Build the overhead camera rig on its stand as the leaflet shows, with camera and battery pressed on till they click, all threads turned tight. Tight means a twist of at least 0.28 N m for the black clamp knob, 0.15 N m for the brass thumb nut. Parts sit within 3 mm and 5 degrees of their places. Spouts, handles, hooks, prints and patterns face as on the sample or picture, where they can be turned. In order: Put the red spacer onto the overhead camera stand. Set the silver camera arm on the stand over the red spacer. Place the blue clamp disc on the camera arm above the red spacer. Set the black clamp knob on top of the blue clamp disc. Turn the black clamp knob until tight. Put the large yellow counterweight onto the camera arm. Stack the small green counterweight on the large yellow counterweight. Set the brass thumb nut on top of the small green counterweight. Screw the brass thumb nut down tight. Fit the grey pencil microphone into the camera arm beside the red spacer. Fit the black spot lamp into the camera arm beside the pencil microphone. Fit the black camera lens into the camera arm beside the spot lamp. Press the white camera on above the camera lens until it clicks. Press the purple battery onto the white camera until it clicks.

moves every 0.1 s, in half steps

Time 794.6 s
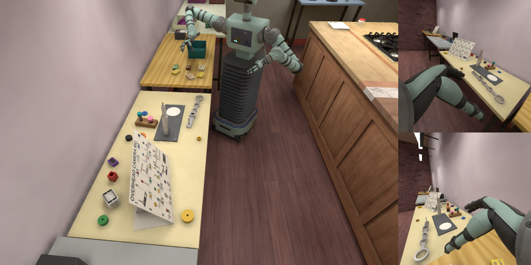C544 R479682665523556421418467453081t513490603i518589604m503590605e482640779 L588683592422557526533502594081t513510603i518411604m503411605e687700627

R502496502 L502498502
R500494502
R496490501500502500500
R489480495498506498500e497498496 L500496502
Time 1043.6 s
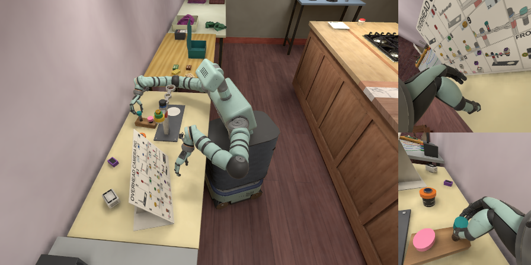C544 R399725529531587461422500438025t513520604i518557605m503558605e457713604 L478727413507600496556499583059t513497605i518425605m503425606e540678380

R504456499
R502450502
R506442501
R524430499500502502500
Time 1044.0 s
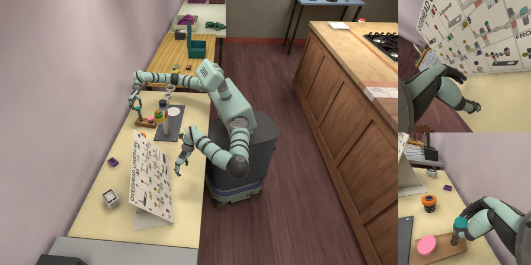C544 R399715529531587461422500438025t513520604i518557605m503558605e456707604 L478727413507600496556499583059t513497605i518425605m503425606e540678380

R544416494498506500500
R558412494500508500500
R564412494500508500500
R563412492500510500500
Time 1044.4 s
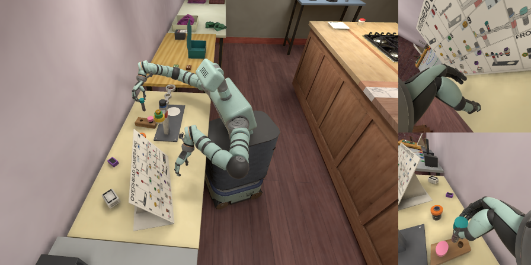C544 R410697527528587459418499442025t513520604i518557605m503558605e458697608 L478727414507600496556499583059t513497605i518425605m503425606e540678380

R565412491500510500500
R566412493500508500500
R566412493500508500500
R570414493500510500500
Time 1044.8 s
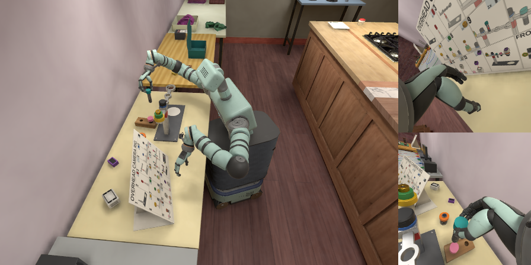C544 R424678525525587457414499448025t513520604i518557605m503558605e461684610 L478727413507600496556499583059t513497605i518425605m503425606e540678380

R575422490500510498500
R585444487500508498500
R593464486500508500500
R579482484500510500500e506480497
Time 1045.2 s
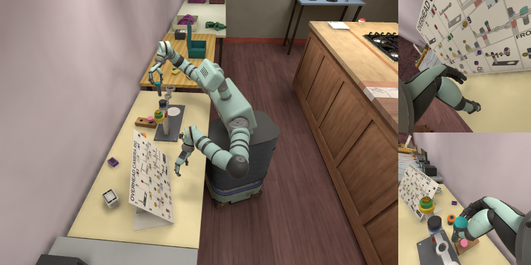C544 R442666523521587456411499455025t513520604i518557605m503558605e464674611 L478727413507600496556499583059t513497605i518425605m503425606e540678380

R554496485500510500500
R523512489
R499520496
R494514501
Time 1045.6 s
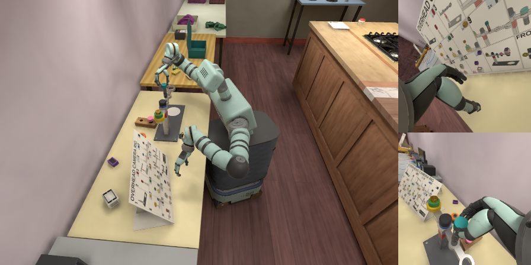C544 R448669520519587455409499459025t513520604i518557605m503558605e465674611 L478727413507600496556499583059t513497605i518425605m503425606e540679380

hold
hold
hold
R502512500
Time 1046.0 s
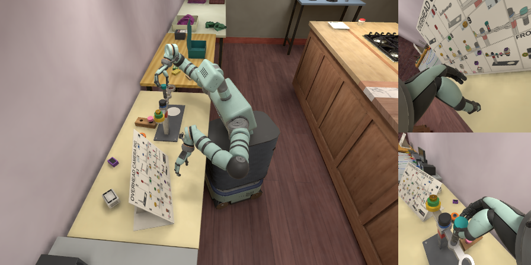C544 R448669520519587455409499459025t513520604i518557605m503558605e465674611 L478727413507600496556499583059t513497605i518425605m503425606e540678380

R502524502
R503524504
R502518502
R502514500502500500500
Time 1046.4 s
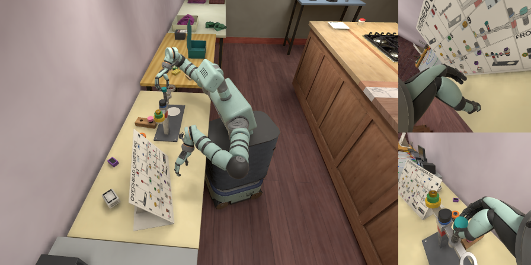C544 R448675520519587455409499459025t513520604i518557605m503558605e466677613 L478727414507600496556499583059t513497605i518425605m503425606e540678380

R502510502
R502504502
hold
hold
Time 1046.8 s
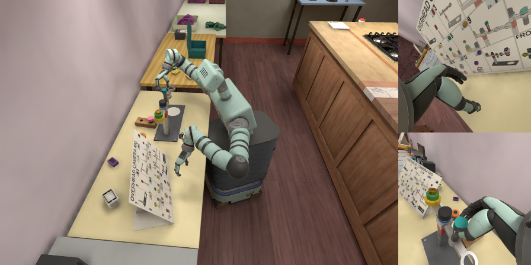C544 R448677520520587456409500459025t513520604i518557605m503558605e466677614 L478727413507600496556499583059t513497605i518425605m503425606e540678380

hold
R502514500
R502532500
R502542502
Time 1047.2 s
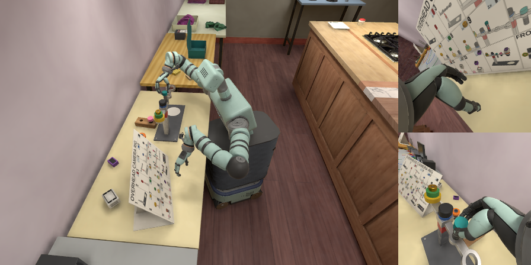C544 R448682520520587456409500459025t513520604i518557605m503558605e467679615 L478727413507600496556499583059t513497605i518425605m503425606e540679380

R502546502
R502544502
R502536502502500502500
R502522502
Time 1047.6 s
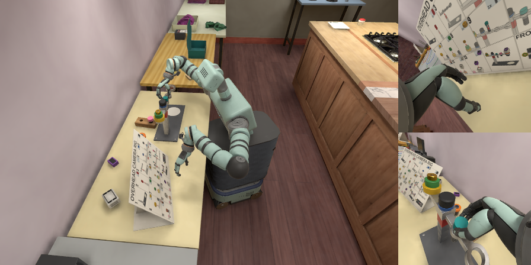C544 R448692520519588456409499459025t513520604i518557605m503558605e469682618 L478727413507600496556499583059t513497605i518425605m503425606e540678380

R502512502
R502504500
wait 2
R502498502t501509498i500494498
Rt500503500i500498500m500499500
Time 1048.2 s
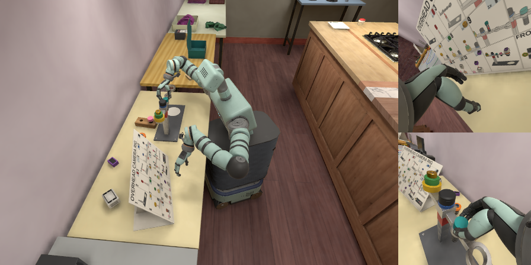C544 R448693520519588456409499459026t513520604i518558605m503558605e469682618 L478727413507600496556499583059t513497605i518425605m503425606e540678380

Rt500499500i500501500m500501500
Rt500499500i500501500m500502500
Rt500498500i500502500m500502500
Rt500498500i500502500m500503500
Rt500494500i500507500m500506500
Rt500493500i500508500m500507500
Rt500495500
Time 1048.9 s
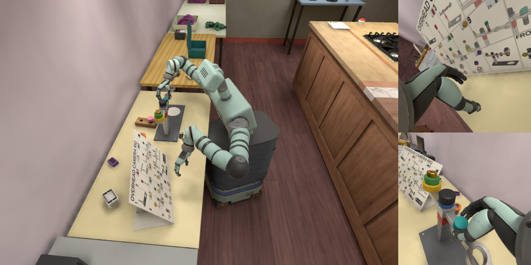C544 R448693520519588456409500459039t512514604i518565606m503565605e469682619 L478727413507600496556499583059t513497605i518425605m503425606e540679380

hold
hold
hold
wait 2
R502474500t500495500i500505500m500505500
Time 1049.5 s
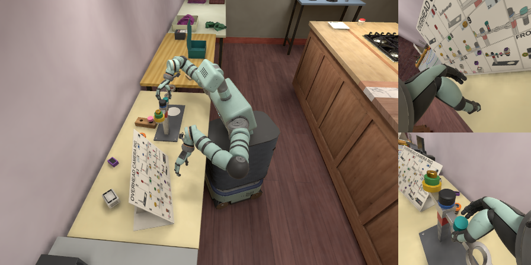C544 R448693520519588456409500459044t512511604i518568606m503568605e469682619 L478727413507600496556499583059t513497605i518425605m503425606e540679380

R496452503t500492500i500508500m500508500
R467452506498496500500
R435466509498492498500
R411488514500490498500
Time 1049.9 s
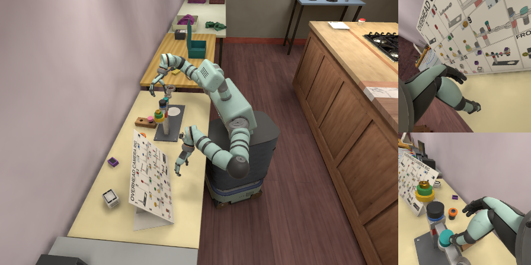C544 R438684522522587457411500455059t512504604i518575606m503575605e466682615 L478727413507600496556499583059t513497605i518425605m503425606e540679380

R405510515500488500500
R425548512498488502500e478552487
R453582508498488502500
R469598506498488500500
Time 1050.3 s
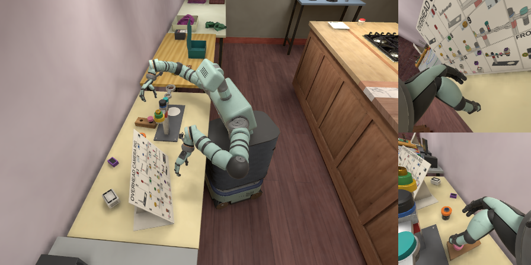C544 R423697524526587458415500447059t512504604i518575606m503575605e462692613 L478727413507600496556499583059t513497605i518425605m503425606e540678380

R474604505498488500500
R476604503500488500500
R478596503500488500500
R486572502500492500500
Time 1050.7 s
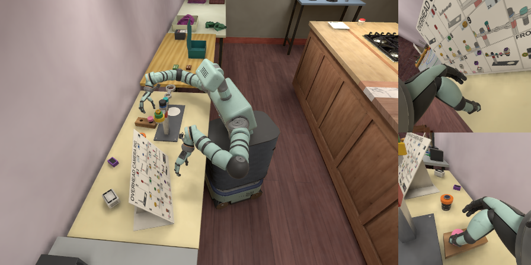C544 R417720525531586460421500439059t512504604i518575606m503575605e463705614 L478727413507600496556499583059t513497605i518425605m503425606e540678380

R492548501500494500500
R498522500
hold
hold
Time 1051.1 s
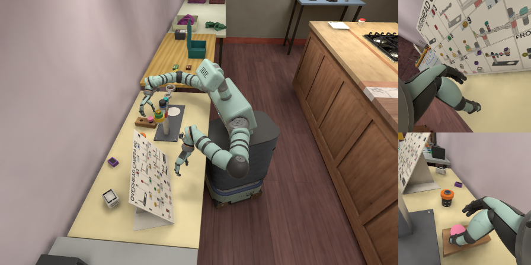C544 R417725525532586461422500437059t512504604i518575606m503575605e463709614 L478727413507600496556499583059t513497605i518425605m503425606e540678380

R502510502
R503524504
R503526504
R502524502t500503500i500498500m500497500
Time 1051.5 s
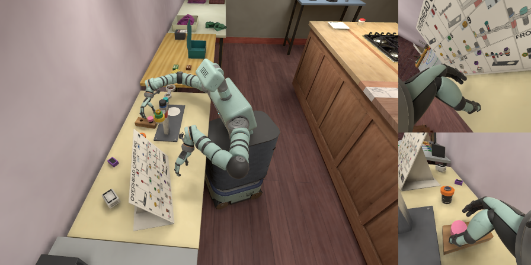C544 R417730525531586461422500438059t512504604i518575606m503575605e464711614 L478727414507600496556499583059t513497605i518425605m503425606e540678380

R502522500i499500500m500499500
R502520500t501508500i499497500m500498500
R502518502t500505500i500497500m500496500
R502516502t500503500m500495500
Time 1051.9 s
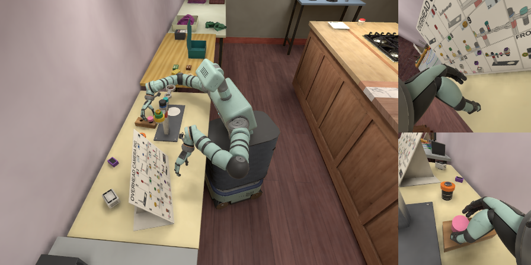C544 R417735525531586461422500438050t513510604i518572606m503572605e465714614 L478727413507600496556499583059t513497605i518425605m503425606e540678380

R502508500i500496500
Rt500502500i500499500m501500500
Rt500507500i500497500m500499500
Rt500503500i500497500m500497500
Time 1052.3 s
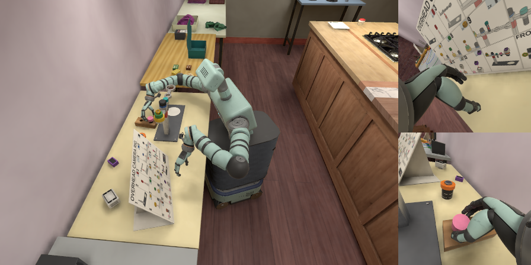C544 R417736525531586461422500438044t513513604i518570606m503570605e465715614 L478727413507600496556499583059t513497605i518425605m503425606e540678380

Rt500504500i500496500m500495500
Rt500503500i500495500m500495500
Rt500504500i500495500m500495500
Ri500495500m500495500
Rt500499500i500494500m500499500
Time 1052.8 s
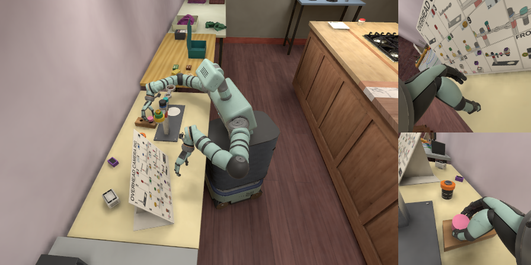C544 R417736525531586461422500438035t513516605i518564606m503563606e465714614 L478727413507600496556499583059t513497605i518425605m503425606e540678380

Rt500503499i500497499
Rt500509499i500496499m500498499
Rt501514498i500494499m500496499
Rt501509499i500496499m500498499
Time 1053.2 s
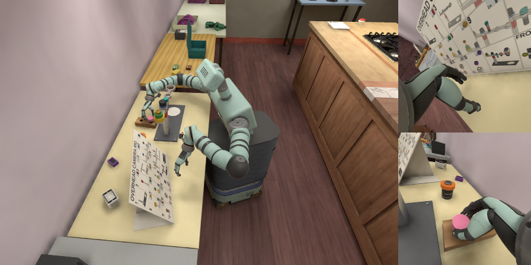C544 R417736525531586461422500438034t513517604i518563605m503563605e465714614 L478727413507600496556499583059t513497605i518425605m503425606e540678380

Ri499494499m500497499
Rt501508499
hold
hold
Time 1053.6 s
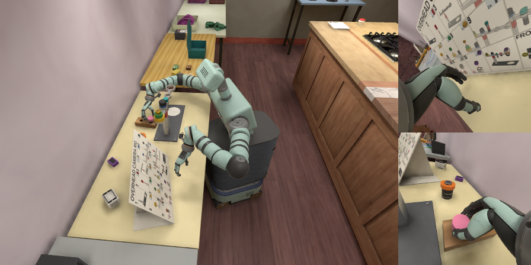C544 R417736525531586461422500438034t513517605i517563605m503563605e465714614 L478727413507600496556499583059t513497605i518425605m503425606e540678380

R502482502t500510498
R502466500i500493499
R502458500
R502456500t501510498m501496499
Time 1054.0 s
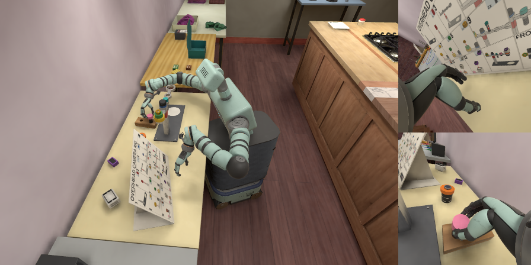C544 R417729525531586461422500438034t512517604i518563605m503563605e464712614 L478727413507600496556499583059t513497605i518425605m503425606e540678380

R502448502t501512498i500492499
R504440501
R510422503500504500500e491470495
R517404506500508500500m500495499
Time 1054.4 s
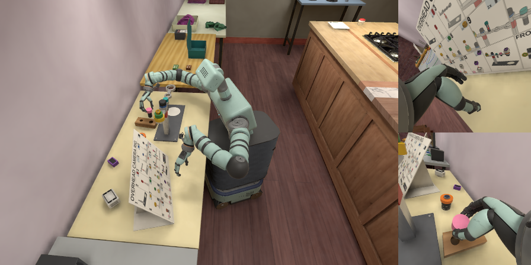C544 R418715525531587460421500439033t512517604i518563605m504563605e463705614 L478727413507600496556499583059t513497605i518425605m503425606e540678380

R523394507500510500500
R525392509500510500500
R525392509500510500500
R525392509500512500500
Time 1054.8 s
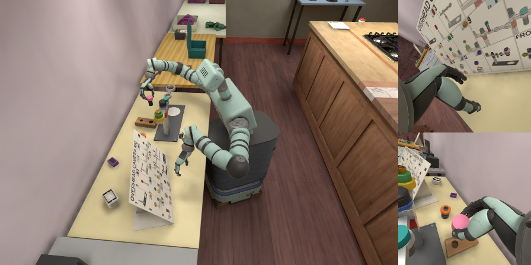C544 R423692527527587458416500446033t512517604i518563605m504563605e463692614 L478727414507600496556499583059t513497605i518425605m503425606e540678380

R528394510500512500500
R536402513500512500500
R561430520500512500500
R587460529500512502500
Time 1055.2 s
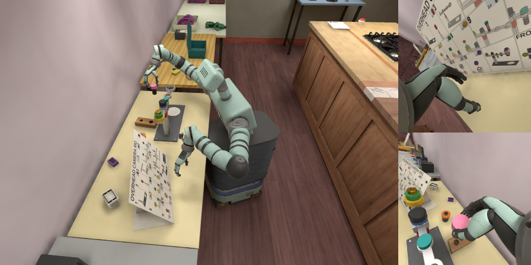C544 R433674531523587456411500455033t512517605i518563605m504563605e467681615 L478727413507600496556499583059t513497605i518425605m503425606e540678380

R597482536500510502500
R593496534500508500500
R563512522502506498500
R530524510
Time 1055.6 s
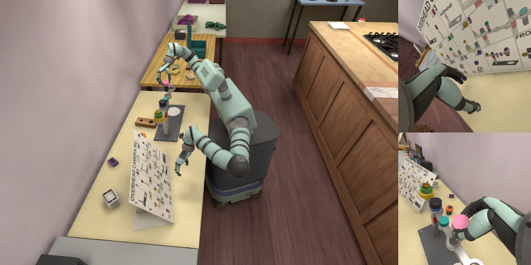C544 R449675537519587455408500460033t512517605i518563605m504563605e484674626 L478727414507600496556499583059t513497605i518425605m503425606e540678380

R508518503
Rt502512497m500496499
R502498502
hold
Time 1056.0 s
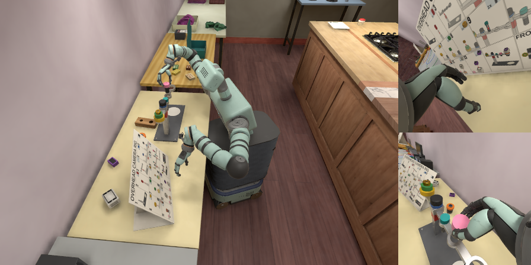C544 R449677537520587455408500460033t513517604i518563605m503563605e487673628 L478727413507600496556499583059t513497605i518425605m503425606e540678380

R504498501
R502510500
R502524500
R502524502502500500500
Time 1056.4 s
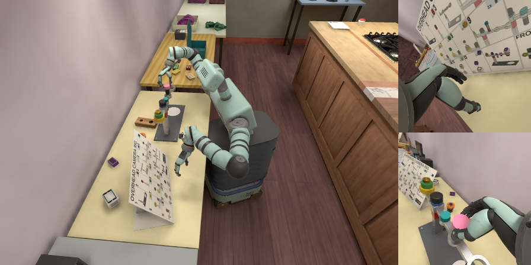C544 R450681537520587456408501460033t513517604i518563605m503563605e489672629 L478727413507600496556499583059t513497605i518425605m503425606e540678380

R502518502
R502514500
R502512502
hold
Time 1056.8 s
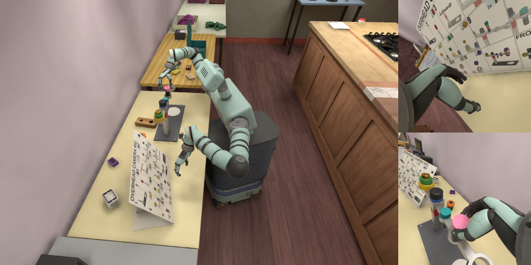C544 R449684537520588456408501460033t513517604i518563605m503563605e492671629 L478727413507600496556499583059t513497605i518425605m503425606e540678380

hold
hold
hold
hold
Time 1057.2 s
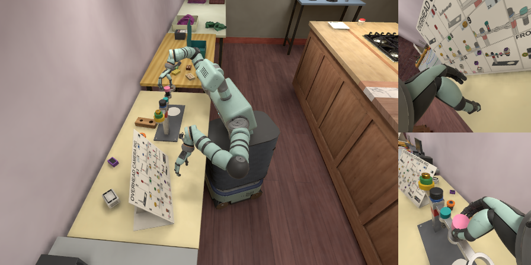C544 R449684537520588456408501460033t513517604i518563605m503563605e492671629 L478727413507600496556499583059t513497605i518425605m503425606e540678380

hold
hold
hold
R504514501
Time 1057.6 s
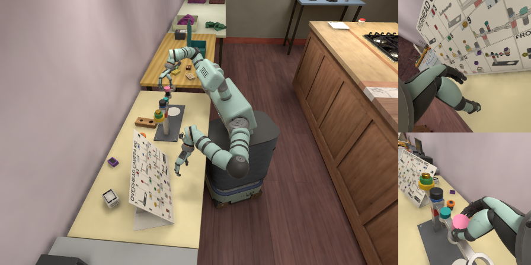C544 R450685537520588456408501460033t513517604i518563605m503563605e492671629 L478727413507600496556499583059t513497605i518425605m503425606e540678380

R504528501500500502500
R504530501
R502528502500500502500
R502520502
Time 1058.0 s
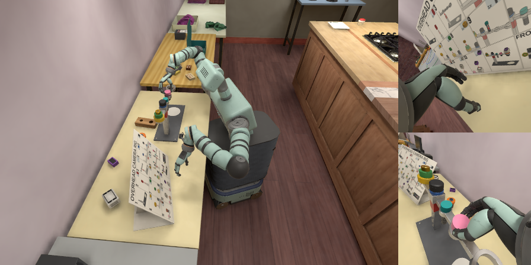C544 R450692537519588456408500460033t513517604i518563606m503563605e497669630 L478727413507600496556499583059t513497605i518425605m503425606e540678380

R502510502
R502504502
hold
hold
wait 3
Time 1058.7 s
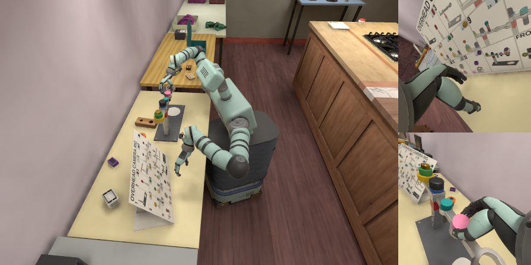C544 R450693537519588456408500460035t514516604i518564606m503563605e498668630 L478727413507600496556499583059t513497605i518425605m503425606e540678380

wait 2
R502498502t500506499i500496499m500498500
Rt501500500i500499500m500499500
Rt500499500i500501500m500501500
Rt500499500i500502500m500502500
Rt500498500i500502500m500503500
Rt500497500i500503500m500503500
Rt499492500i500507500m500507500
hold
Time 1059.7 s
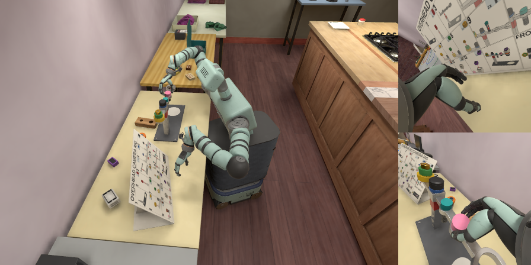C544 R450694537519588456408500460046t513511604i518569606m503569605e498668630 L478727414507600496556499583059t513497605i518425605m503425606e540678380

Rm500504500
hold
Ri499500500
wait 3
R502478502t500495500i500505500m500505500
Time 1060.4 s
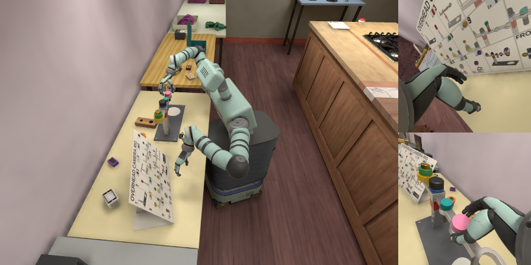C544 R450694537519588456408500460052t513507604i517572606m503572605e498668630 L478727413507600496556499583059t513497605i518425605m503425606e540678380

R502458502t500489500i500511500m500511500
R502454502t500488500i500512500m500512500
R502460500t500491500
R502474500
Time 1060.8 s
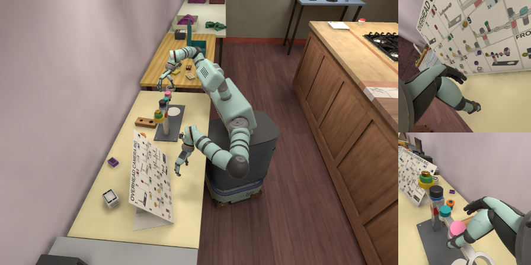C544 R450685537519588456408500460076t513495604i518584606m503583605e494670630 L478727413507600496556499583059t513497605i518425605m503425606e540678380

hold
hold
R504498501
R504496501 L502494500
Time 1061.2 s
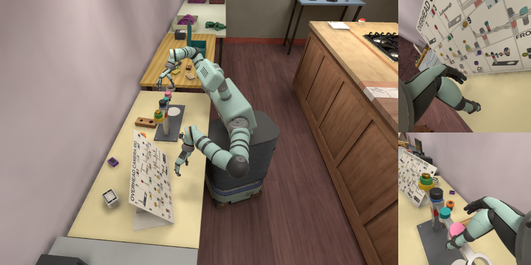C544 R450684537519588456408500460078t512494604i517585606m503584605e493671629 L478727414507600496556499583059t513497605i518425605m503425606e540678380

R506484501500500502500e494492499 L504484501e498490502
R506466501e494478501 L504466501498500502500e503470504
R508450503500500502500e488470500 L506450501e505454507
R508444503e475478497 L506442501e505450507
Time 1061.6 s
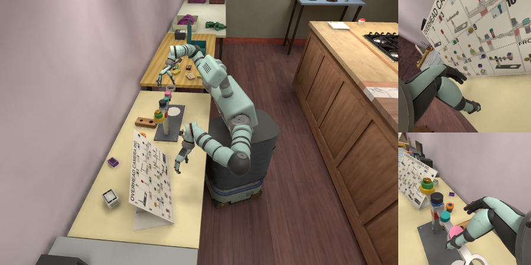C544 R451677537518588456408499460078t513494604i517585606m503584605e493666630 L478720413506600496556501583059t513497605i518425605m503425606e541672381

R502450502e473480495 L502448502e503452508
R498458500e483474496 L498458500e503454508
R498464500e492472497 L500466500e503460508
R500470500e494474497 L500468500e501466506
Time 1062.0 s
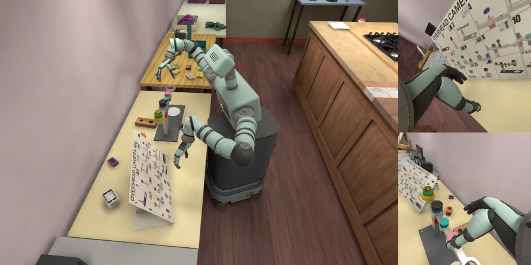C544 R451667537518588456408499460078t513494604i517585606m503584605e490660629 L478711414506600496556500583059t513497605i518425605m503425606e543661383

R500472498e496472499 L500470500e501466506
R498480498e498470498 L500482500502500500500e499468506
R498494500500500498500e498484498 L500496500
L500500500500500500500
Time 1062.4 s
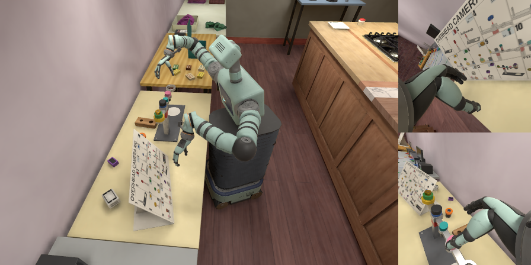C544 R450664537519588456408499460078t513494604i517585606m503584605e490654629 L478707414506600496556499583059t513497605i518425605m503425606e543655384

hold
L500494500500500500500
hold
R504494499
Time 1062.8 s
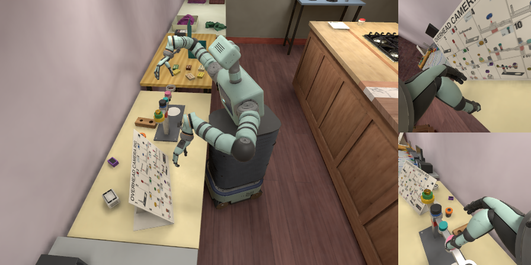C544 R449664537519588456408500460078t513494604i517585606m503584605e490654629 L477708414507600496556499583059t513497605i518425605m503425606e543655384

R497498494498498498500
R480506483491496493500e472516486
R457518465484492488500e456524475
R438532444480488485500e438532458
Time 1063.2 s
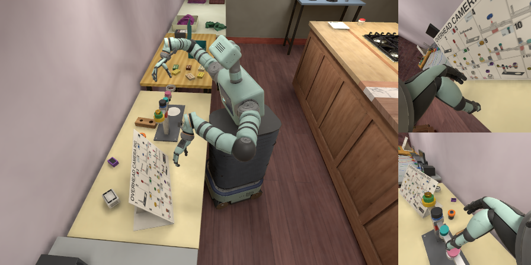C544 R445666533525584452410502456078t513494604i517585606m503584605e485657626 L478707414507600496556499583059t513497605i518425605m503425606e543655384

R425552423480488483500e424536441
R419574404482488484500e420534426
R419598390489488489500e419528408
R428618382497490496500e423524393
